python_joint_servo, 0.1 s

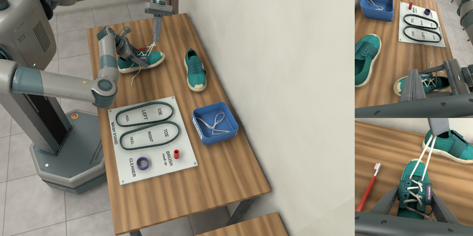R joints 69 -12 -96 103 -149 87 82, 475 295 53, 52 35 -78, 55 -83 -1, 79. L joints 46 62 -30 106 -75 89 -13, 546 320 186, 5 -61 -79, -77 -52 36, 0. Torso joints 703. Base. Camera 919 -734 1114, -13 55 -83, 97 25 1
right.servo_j([1.205, -0.215, -1.670, 1.789, -2.597, 1.521, 1.422])
right.gripper.move(0.079)
left.servo_j([0.795, 1.078, -0.516, 1.857, -1.300, 1.555, -0.220])
left.gripper.move(0.000)
torso.move(0.703)
base.move(0.000, 0.000, 0.000)

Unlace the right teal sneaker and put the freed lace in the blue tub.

right.servo_j([1.190, -0.220, -1.680, 1.764, -2.543, 1.509, 1.395])
right.gripper.move(0.070)
left.servo_j([0.800, 1.087, -0.490, 1.853, -1.288, 1.530, -0.225])
